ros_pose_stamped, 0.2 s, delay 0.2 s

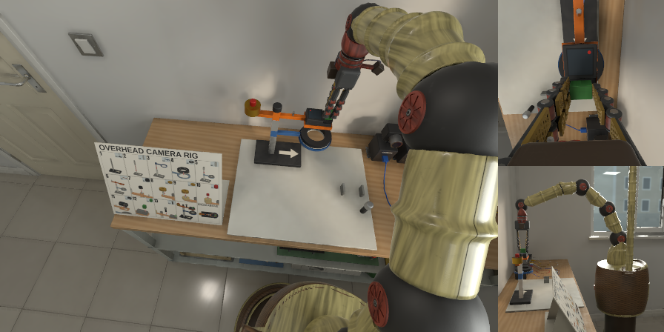R 680 179 1133, 1 1 -100, 96 27 1, 35. Camera 42 218 1730, 48 19 -86, 36 -93 0
pose: {position: {x: 0.6797, y: 0.1790, z: 1.1332}, orientation: {x: -0.604, y: -0.797, z: -0.007, w: 0.001}}
gripper: {position: 0.0348}

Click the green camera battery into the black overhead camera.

pose: {position: {x: 0.6807, y: 0.1791, z: 1.1188}, orientation: {x: -0.604, y: -0.797, z: -0.010, w: 0.015}}
gripper: {position: 0.0225}
